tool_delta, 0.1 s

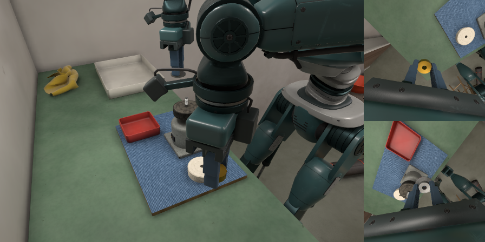R -20 273 670, 1 100 0, 34 0 94, 25. L 43 272 266, 0 100 1, 44 -1 90, 29. Base. Camera 489, -2 56 83, 100 3 0

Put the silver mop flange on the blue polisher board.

R523532528499500500475 L500500500500500500472 B500500500
